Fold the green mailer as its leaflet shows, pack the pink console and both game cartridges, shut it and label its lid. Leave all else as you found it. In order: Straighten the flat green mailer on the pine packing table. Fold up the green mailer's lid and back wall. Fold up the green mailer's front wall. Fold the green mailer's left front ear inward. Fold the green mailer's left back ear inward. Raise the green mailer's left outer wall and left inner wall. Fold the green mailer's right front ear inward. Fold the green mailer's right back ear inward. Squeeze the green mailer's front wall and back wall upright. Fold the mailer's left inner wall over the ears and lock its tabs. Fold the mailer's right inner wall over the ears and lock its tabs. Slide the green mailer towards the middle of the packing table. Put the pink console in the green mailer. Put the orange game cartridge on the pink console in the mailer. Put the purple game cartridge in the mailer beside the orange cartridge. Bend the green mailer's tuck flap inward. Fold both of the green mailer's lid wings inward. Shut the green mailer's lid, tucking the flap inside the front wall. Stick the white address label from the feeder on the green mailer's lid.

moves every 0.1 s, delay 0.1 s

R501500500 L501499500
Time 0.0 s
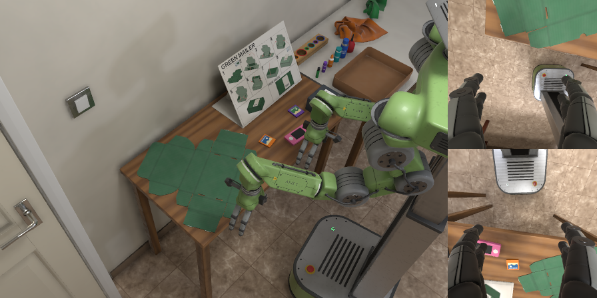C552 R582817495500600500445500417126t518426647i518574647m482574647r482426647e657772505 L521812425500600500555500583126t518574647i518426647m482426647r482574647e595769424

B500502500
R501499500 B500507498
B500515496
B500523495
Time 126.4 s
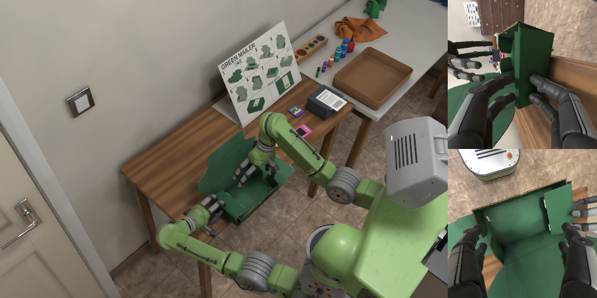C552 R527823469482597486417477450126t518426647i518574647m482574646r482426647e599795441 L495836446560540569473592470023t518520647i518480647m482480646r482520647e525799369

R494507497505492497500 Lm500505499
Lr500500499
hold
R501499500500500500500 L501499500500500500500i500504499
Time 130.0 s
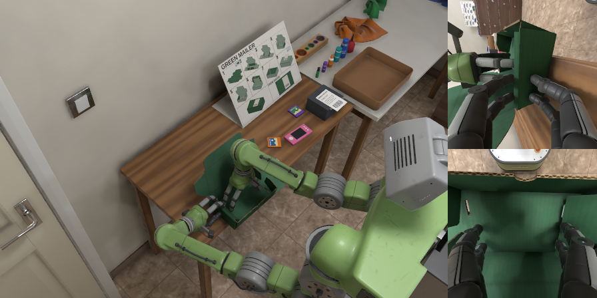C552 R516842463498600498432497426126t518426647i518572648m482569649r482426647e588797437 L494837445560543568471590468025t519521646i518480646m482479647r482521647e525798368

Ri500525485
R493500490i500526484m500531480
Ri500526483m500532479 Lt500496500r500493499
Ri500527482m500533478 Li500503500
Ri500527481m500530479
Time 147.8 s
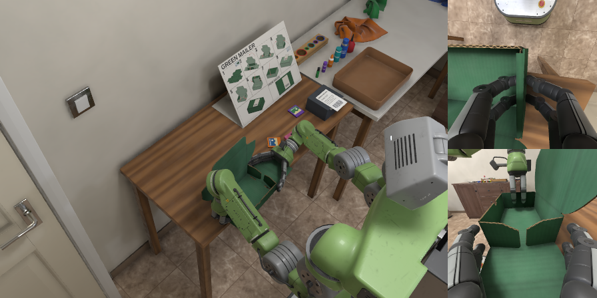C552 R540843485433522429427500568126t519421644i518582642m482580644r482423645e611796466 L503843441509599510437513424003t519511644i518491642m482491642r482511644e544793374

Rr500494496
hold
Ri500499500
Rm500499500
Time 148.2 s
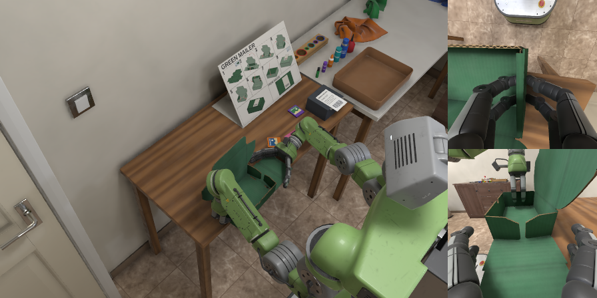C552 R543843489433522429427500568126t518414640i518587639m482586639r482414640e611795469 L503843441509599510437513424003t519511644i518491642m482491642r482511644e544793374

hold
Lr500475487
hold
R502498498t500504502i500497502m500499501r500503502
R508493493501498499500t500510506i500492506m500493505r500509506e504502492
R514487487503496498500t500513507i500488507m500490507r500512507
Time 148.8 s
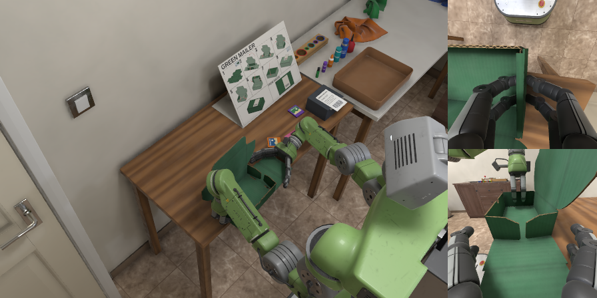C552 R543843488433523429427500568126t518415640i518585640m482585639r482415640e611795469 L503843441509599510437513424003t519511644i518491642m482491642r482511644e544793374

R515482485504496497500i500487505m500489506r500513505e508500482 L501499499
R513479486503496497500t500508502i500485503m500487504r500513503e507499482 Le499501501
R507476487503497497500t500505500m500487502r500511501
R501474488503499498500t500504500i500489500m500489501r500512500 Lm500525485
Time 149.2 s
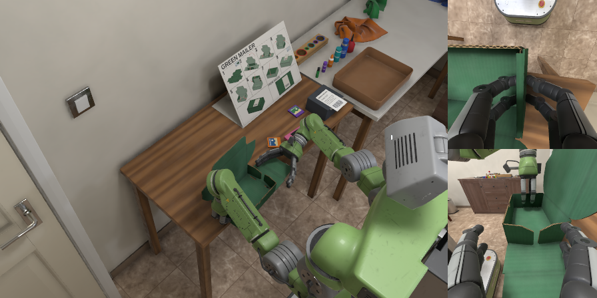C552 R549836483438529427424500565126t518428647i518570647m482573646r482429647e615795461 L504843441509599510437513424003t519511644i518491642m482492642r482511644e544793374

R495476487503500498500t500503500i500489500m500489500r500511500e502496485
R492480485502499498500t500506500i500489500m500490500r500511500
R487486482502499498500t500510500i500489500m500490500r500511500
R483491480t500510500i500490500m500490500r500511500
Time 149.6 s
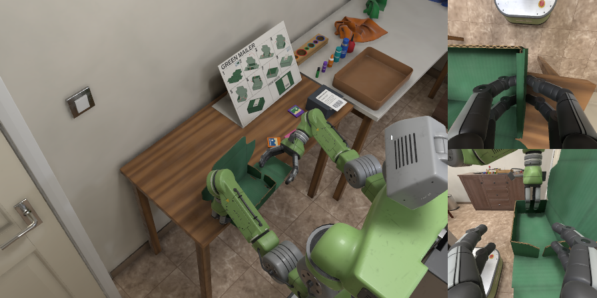C552 R547827478440534428423500564106t518434647i518556647m482559647r482443647e617792453 L503843441509599510437513424003t519511644i518491642m482492642r482511644e544794374

R480494479501500499500t500509500i500496500m500490500r500504500
R480494480501500499500t500509500i500496500m500497500r500504500
R479496481t500509500m500496500
R479499482t500499500i500496500m500496500r500504500
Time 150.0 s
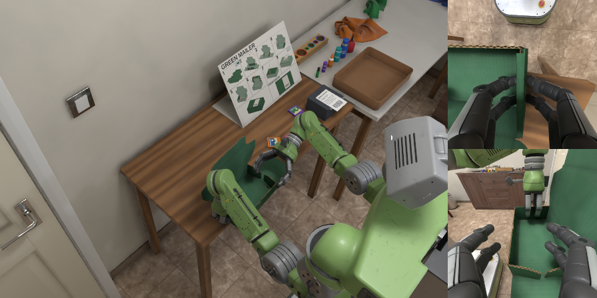C552 R539824470441537429423500564086t518447647i518548647m482548647r482452647e615793448 L503843441509599510437513424003t519511644i518491642m482492642r482511644e544794374

R478501482t500507500i500482498m500482498r500518498 Lt500485492i500524485m500525484r500476488
R478501483t500502500i500499500m500499500r500500499
R477501483t500507500i500495500m500495500r500504500e493507496
R478501483t500501499i500509500m500508500r500491500
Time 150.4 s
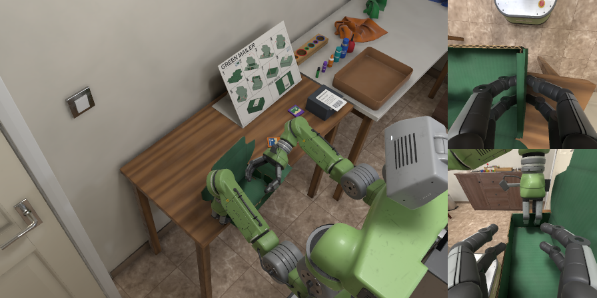C552 R530824462441537428423500564068t518453647i518537646m482538646r482463646e613795445 L503843441509599510437513424003t519511644i518492642m482492642r482511644e544794374

R480501485i500506500r500494501
R483500487
R484501487t500499500r500498500
R485501487
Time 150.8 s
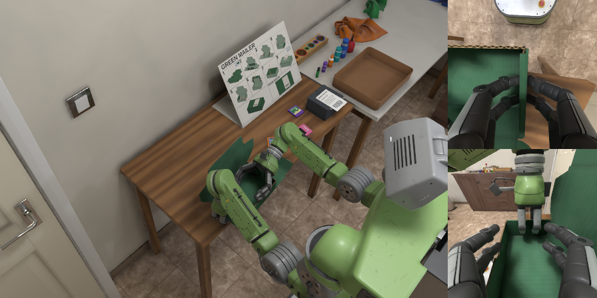C552 R521825456441537428423500564075t518454646i518545647m482545646r482454647e610797444 L503843441509599510437513424003t519512644i518492642m482492641r482512645e544794374

R485502487
R485502487
R485502486
R486502485
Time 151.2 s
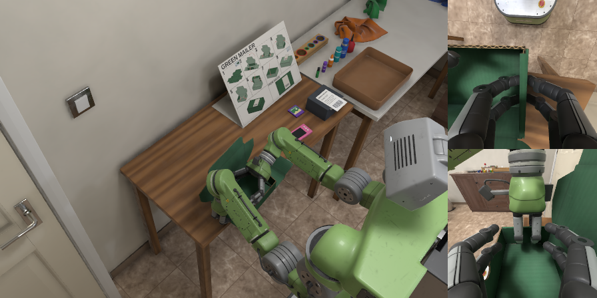C552 R514826451441537428423500564076t518454646i518546647m482545646r482454646e608798443 L503843441509599510437513424003t519512644i518492642m482492641r482512645e544794374

R487502484
R488501485
R488501484
R488501485
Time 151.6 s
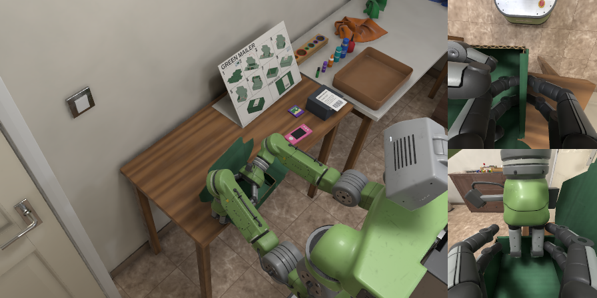C552 R508827444441537428423500564076t518454646i518546647m482545646r482454646e606799441 L503843441509599510437513424003t519512644i518492642m482492641r482512645e544794374

R493500490
hold
hold
hold
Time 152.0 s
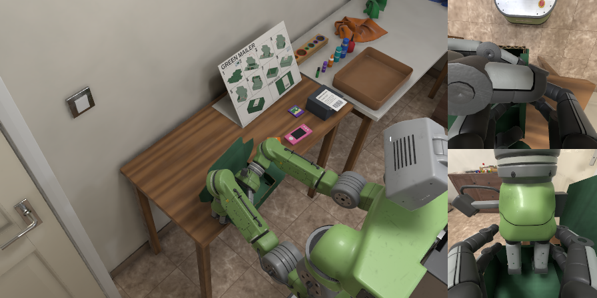C552 R505827440441537428423500564076t518454646i518546647m482545646r482454646e605799440 L503843441509599510437513424003t519512644i518492642m482492641r482512645e544794374

hold
hold
R501502500
R501505500
R500506499
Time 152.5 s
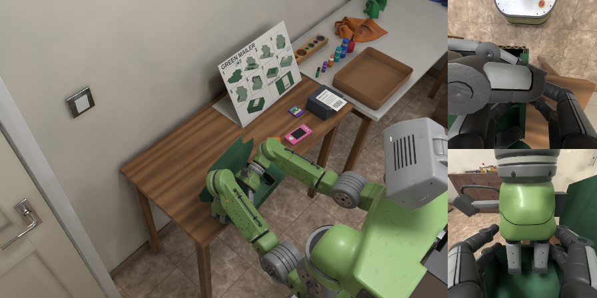C552 R505827440441537428423500564076t518454646i518546647m482545646r482454646e605799440 L503843441509599510437513424003t519512644i518492642m482492641r482512645e544794374

R501508499
R502510499 L500500499
R502512499m500502501 L500501499
R502513499 L500502499
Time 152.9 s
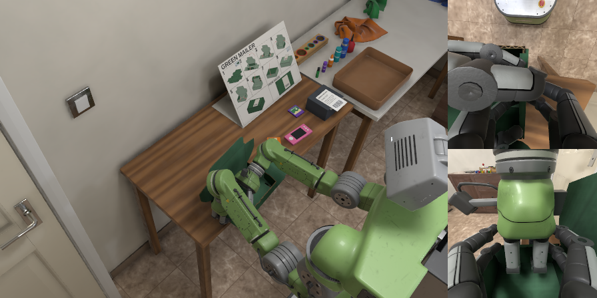C552 R504828440440536428423499564076t518454646i518546647m482545646r482453646e604800440 L503843441508599510437513424003t519512644i518492642m482492641r482512644e544794374

R502515499 L500503500
Rm500503500r500502501
Rm500504500
hold
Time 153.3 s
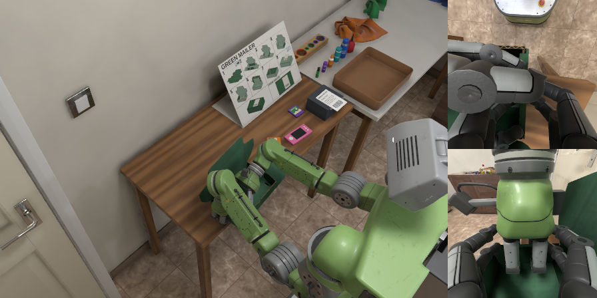C552 R504828440440535428423499564076t518454646i518546647m482544647r482453646e604800441 L503843441508599510437513424003t519512644i518492642m482492641r482512644e544794375

Rm500504500
Rm500505500
R502517499r500503501
R502519499
R502521498m500506500
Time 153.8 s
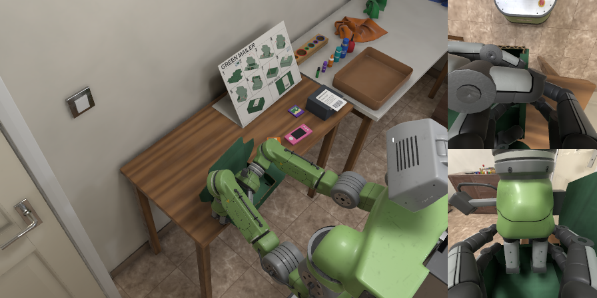C552 R504828440440535428423500564076t518454646i518546647m482544647r482453646e604800441 L503843441508599510437513424003t519512644i518492642m482492641r482512644e544794375

R502523498r500504501
R503525498m500507500
R503526499r500505501
Rm500508500
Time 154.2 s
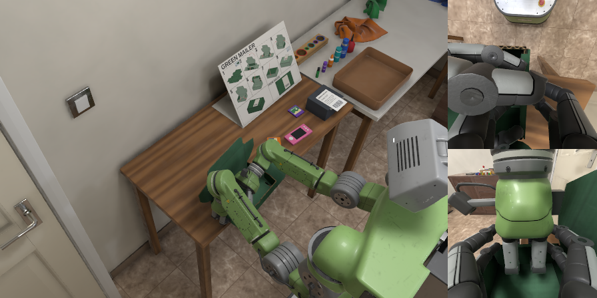C552 R504828440440534428423500564076t518454646i518546647m482544646r482452646e603800441 L503843441508599510437513424003t518512644i518492642m482492641r482512644e544794375

Rm500509500r500506501
hold
Rm500510501r500507501
R504525499m500511501 Lt500488495i500518491m500519489r500481491
R503519499 L500502500t500496499i500506498m500507497r500493498
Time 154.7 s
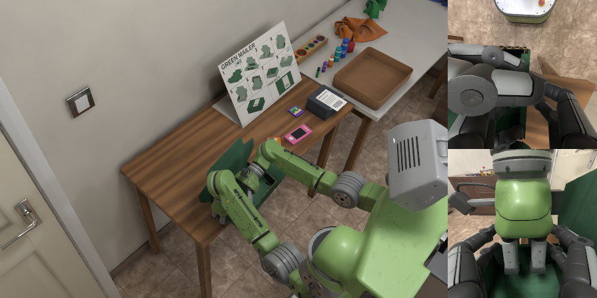C552 R504828440440534428423500564076t518454646i518546647m482543646r482452647e603800441 L503843441508599510437513424003t518512644i518492642m482492641r482512644e544794375

R503512499m500512500r500507501 L500501500t500501500i500499500m500499500r500501500
R501504499r500507500 L500501500t500501500r500501500
R500499499 L500500500t500502500i500499500m500499500r500502500
R499497499 Lt500502500i500499500m500499500r500502500
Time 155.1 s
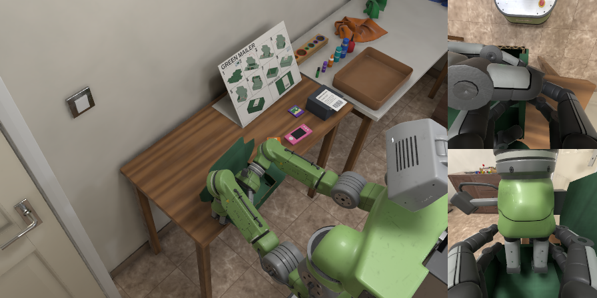C552 R505828440440536428423500564076t518454646i518546647m482548647r482456647e604800441 L503843441509599510437513424007t518513645i518490642m482490642r482513645e544794374

Rr500502500 Lt500504500i500497500m500497500r500504500
Rm500496500r500497500 Li500496500m500497500
Rm500492500r500495500 Lt500502500i500497500r500502500
Rm500492500 Lt500503501i500495502m500495502r500504501
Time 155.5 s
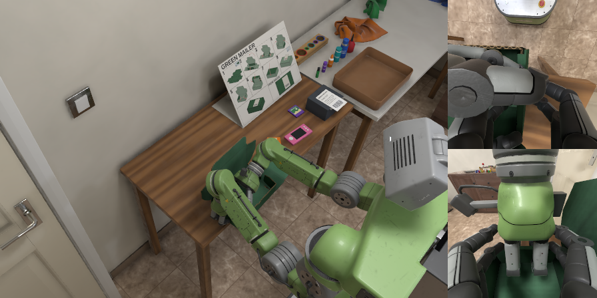C552 R504827440441537429423500564076t518454646i518546647m482553647r482458647e604799440 L503843441509599510437513424014t518517645i518487642m482487642r482517645e544794374

Lt500504501i500494503m500493503r500504501
Lt500504501i500493503m500493503r500505501
R501500499 Lt500503501i500494502m500494502r500503501
R509498509t500505500i500495500m500495500r500505500e502494503 Lt500507501i500491502m500491502r500507501
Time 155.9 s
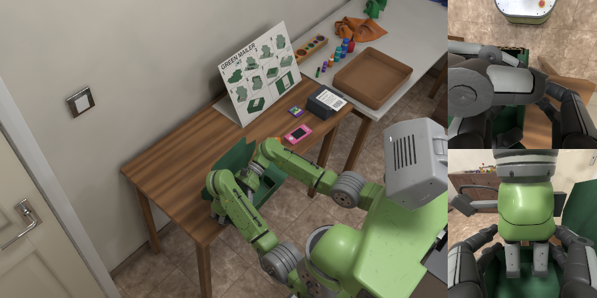C552 R504827440441537428423500564076t518454646i518546647m482547647r482455647e604799440 L503843441509599510437513424024t518521646i518481645m482481645r482521646e544794374

R523495527500501500500t500511500i500489500m500489500r500511500 Lt500512501i500487501m500487501r500512501
R534493539t500512500i500488500m500488500r500512500 Lt500515500i500484500m500484500r500515500
R539494539t500512500i500488500m500488500r500512500 Li500488500m500488500
R540492534504499502500t500512500i500488500m500488500r500512500 Lm500492500
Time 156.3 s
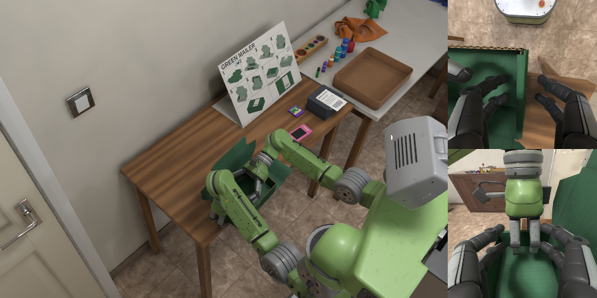C552 R514825452440537429424500565056t518465647i518536647m482537647r482465647e607797443 L503843441509599510437513424052t518535647i518466647m482466646r482534647e544793374

R540492529509497505500t500511500i500488500m500488500r500511500 Lm500497500
R540491526513496508500t500503500i500494499m500494499r500506499 L502500501497500503500
R540491525515496510500t500511497i500483495m500483495r500517495 L503501504491500507500
R539493525516495509500t500502500i500498500m500497500r500502500 L504502507487501511500
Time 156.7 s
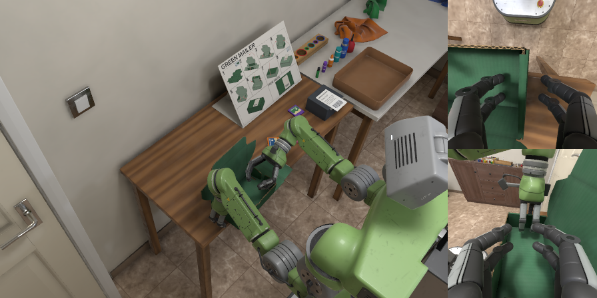C552 R531822465438541433423484561034t518475646i518524646m482525646r482476647e614795444 L503843441506600507436509423060t518538646i518462647m482462646r482538646e544793375

R536497526516495509500t500506498i500492498m500492498r500508498 L504502508486501513500
R533500526516495508500t500497501i500505502m500504502r500495502 L505503508489501510500
R533501526516495508500t500498501r500496501 L506505508495500505500
R532501525517495508500m500504502 L506507505
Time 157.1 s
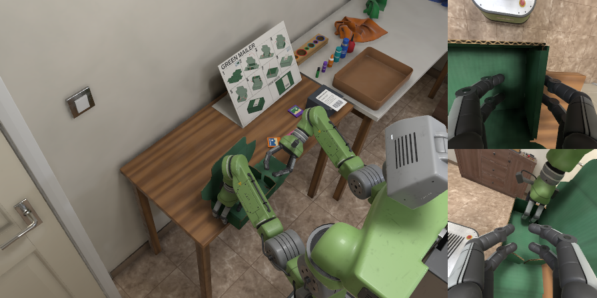C552 R546821477437548439423461550024t518479645i518519645m482519645r482481646e619794445 L505845445491599489436486425060t518538646i518462647m482462646r482538646e545791383

R531502524517496508500 L504507503
R529504522517496508500 L503507501500500500500
R525509520516495507500 Lm500498501
R521513520516494507500 Li500495501
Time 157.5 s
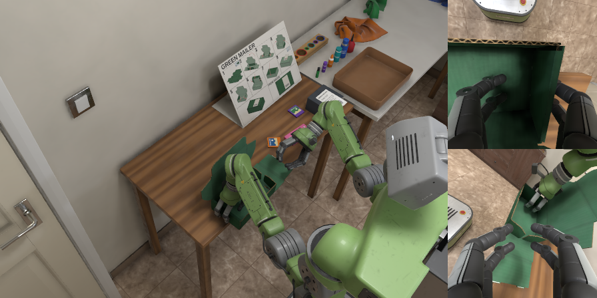C552 R559823487434554448426441533029t518478646i518522646m482522647r482478646e623794446 L506846446490599489436486424056t518538646i518466646m482465646r482538646e546792384

R520513519516494507500 Lm500495501
R520513517516494507500 Li500493501
R519512514517495507500 Li500492502m500494502
R515511509517495506500 Li500491502m500493502
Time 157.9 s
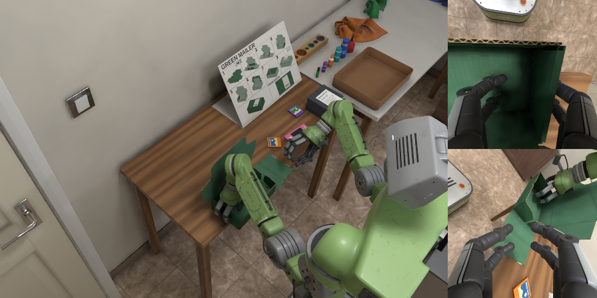C552 R567829495432558455432428512029t518478646i518522646m482522647r482478646e625798448 L506846446491599490436486424056t518538646i518466646m482465646r482538646e546792384

R510510501517495504500 Li500490502m500492502
R507510496517494503500
R507510495518494503500 Li500489501m500491501
R507511496518494504500 Li500488501
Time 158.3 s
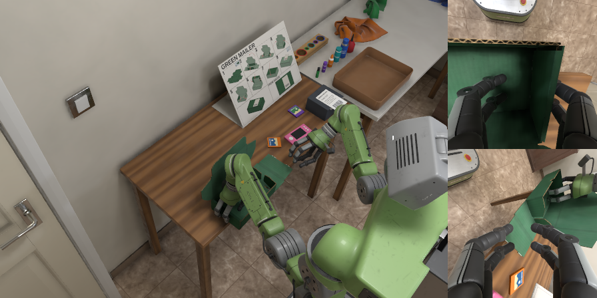C552 R572833496431563465437424487029t518478646i518522646m482522647r482478646e627804444 L506846446491599490436486424056t518538646i518466646m482465646r482538646e546792384

R507511496517495504500 Lm500490501
R505508497513496503500 Li500487501
Re501509494 Lm500490501e501501500
R501500499
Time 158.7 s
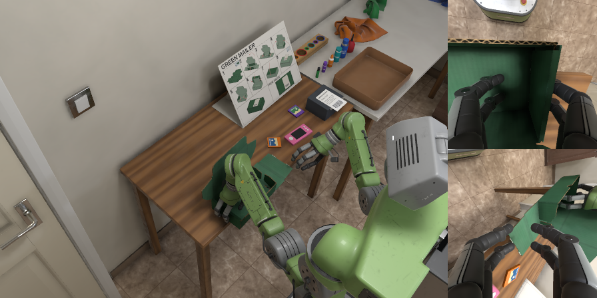C552 R574837495430566474442426467029t518478646i518522646m482522647r482478646e629809437 L506846447491599490436486424061t518538646i518461646m482461646r482538646e546792384

Lm500494501
hold
Li500494501
Li500494501m500496501
Li500495502
Li500496502m500497501
hold
Li500496501m500498501
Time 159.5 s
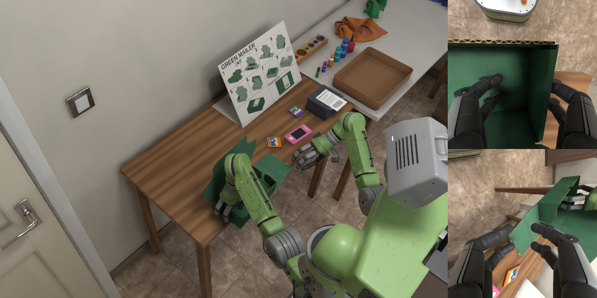C552 R574837495430566474442426467029t518478646i518522646m482522647r482478646e629811437 L506846447491599490436487424062t518538646i518460647m482460647r482538646e546791384

R499500500 Li500497501
Lm500498501
hold
Li500498501m500498501
Lm500499501
R499504499t500497500i500503500m500503500r500497500
R499524501500499502500 Li500498501
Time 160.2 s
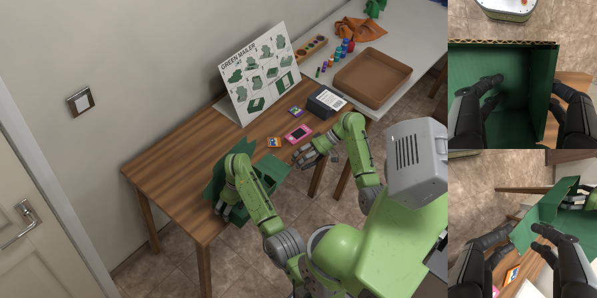C552 R574837496430566474442426467029t518478646i518522646m482522647r482478646e629811437 L506846447491599490436487424062t518538646i518460647m482461647r482538646e546791384

R497541500499498503500t500498500
R484532491499499502500m500501500 Li500499501m500499500
R472510482501500501500
R478486482506500505500 Li500499501m500499500
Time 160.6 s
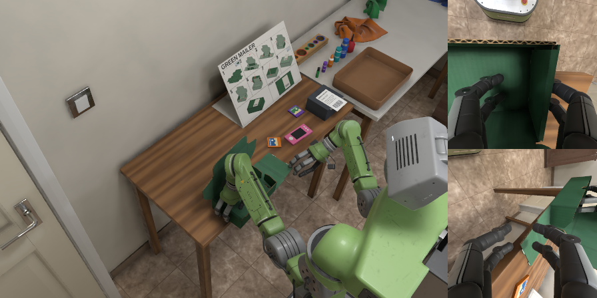C552 R571849495428564472445423467034t518475647i518525646m482525647r482475646e629815436 L506846447491599490436487424061t518538646i518461647m482461647r482538646e546792384

R490472491510499509500
R488474506509494510500
R479483518506488508500
R476489522501485505500 Li500500501
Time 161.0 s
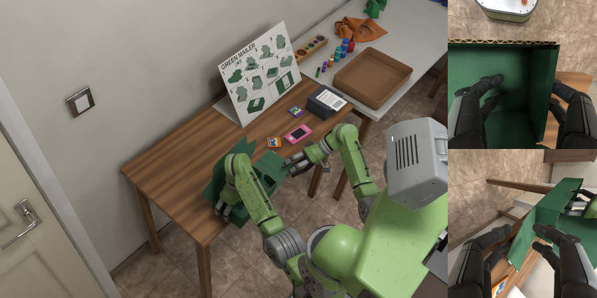C552 R564841491423559476454422457034t518475647i518525646m482525647r482474647e629816432 L506846447491599490436487424061t518538646i518461647m482461647r482538646e546791384

R478489520496485501500r500502500 Lm500501500
R481487514493486498500 Li500500501
R483483508491487497500r500503500
R487478502489488496500
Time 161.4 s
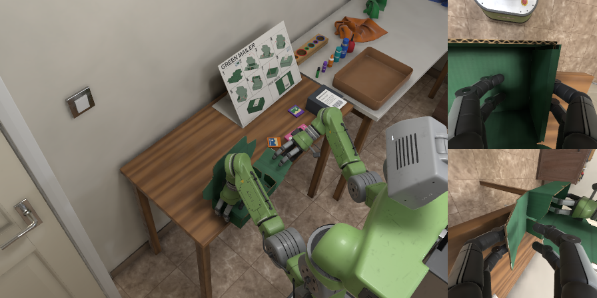C552 R555837499429555457467419452034t518475647i518525646m482525647r482473647e621809453 L507846447492599490436487424060t518538646i518462647m482462647r482538646e546791384

R488474496488489495500r500503500
R484470486488491497500r500503500 Lm500499500
R478468477488493501500
R474472469488495505500r500502499
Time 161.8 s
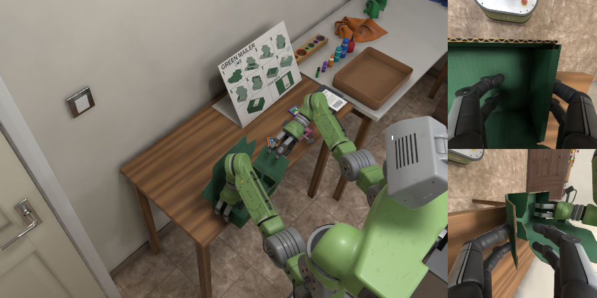C552 R549826497440549437470413461035t518474647i518525646m482525647r482475647e614797464 L507846447492599490436487424060t518538646i518462647m482462647r482538646e546791384

R473480468488498507500e493498490
R480492475491500506500
R489502486495500504500 Li500500501
R493507491497500503500
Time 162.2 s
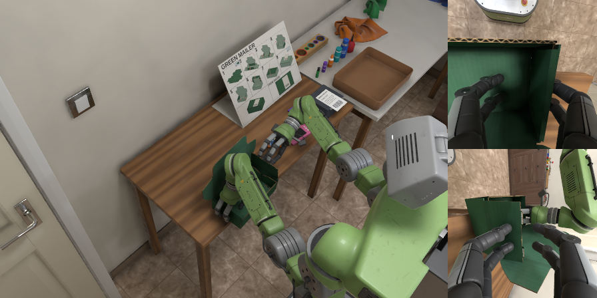C552 R539817485440534428478406474034t518475647i518525646m482525647r482476646e611794461 L506846447492599490436487424061t518538646i518461647m482461646r482538646e546791384

R493508491498500503500
R493508491498500502500r500499501 Lm500500501
R494509492498500502500r500498501 Li500500501
R500511500497500503500t500497501
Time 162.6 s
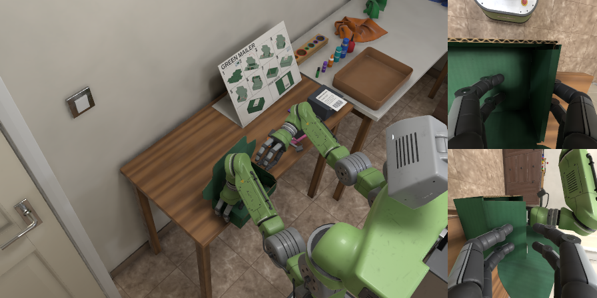C552 R536820482439529427481404478032t518478646i518525646m482525647r482477646e610797460 L506846447491599490436487424060t518538646i518462646m482462646r482538646e546791384

R507514508496500503500t500496502r500497501
R511518513497500502500t500495502
R512523512t500494502r500496501 Li500501501
R506525506499500501500
